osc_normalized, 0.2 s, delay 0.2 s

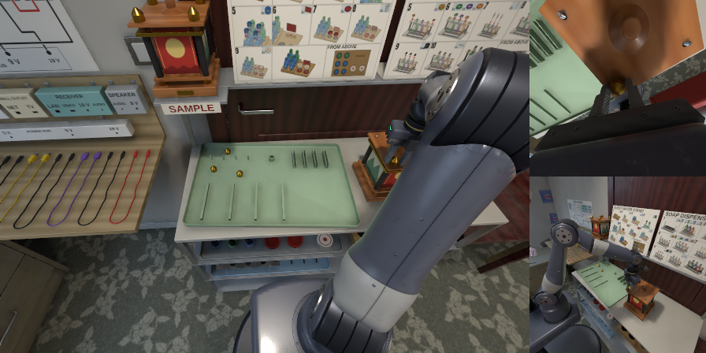R 451 -260 196, 0 0 -100, -27 -96 0, 31. Base. Camera 16 148 691, 62 -3 -78, -6 -100 0

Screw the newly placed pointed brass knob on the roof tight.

[0.004, -0.001, 0.000, 0.001, 0.000, 0.639, 0.44, 0.000, 0.000, 0.000]
